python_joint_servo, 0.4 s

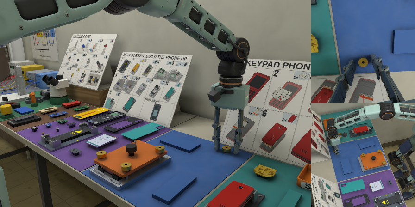R joints 8 68 -8 51 8 62 -27, 684 -130 27, -1 0 -100, -21 98 0, 44. Torso joints 328. Base. Camera 11 -464 366, 71 65 -27, 67 -74 -3
arm.servo_j([0.139, 1.182, -0.134, 0.898, 0.144, 1.076, -0.468])
arm.gripper.move(0.044)
torso.move(0.328)
base.move(0.000, 0.000, 0.000)

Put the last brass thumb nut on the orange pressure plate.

arm.servo_j([0.139, 1.185, -0.133, 0.899, 0.144, 1.070, -0.467])
arm.gripper.move(0.004)
